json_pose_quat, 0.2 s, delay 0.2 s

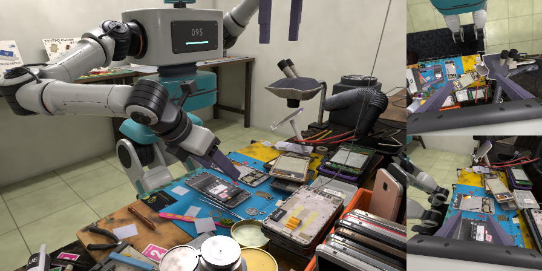R 455 -228 38, 3 67 -74, 100 -2 2, 75. L 440 18 316, 0 0 -100, 0 100 0, 128. Camera 843 -653 341, -67 65 -36, 70 71 -3
{"right": {"position": [0.455, -0.228, 0.038], "rotation": [0.248, -0.664, -0.654, -0.264], "gripper": 0.075}, "left": {"position": [0.440, 0.018, 0.316], "rotation": [0.001, -0.001, 1.000, 0.000], "gripper": 0.128}}

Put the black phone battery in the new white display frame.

{"right": {"position": [0.483, -0.258, 0.029], "rotation": [0.246, -0.664, -0.656, -0.262], "gripper": 0.082}, "left": {"position": [0.441, 0.018, 0.316]}}
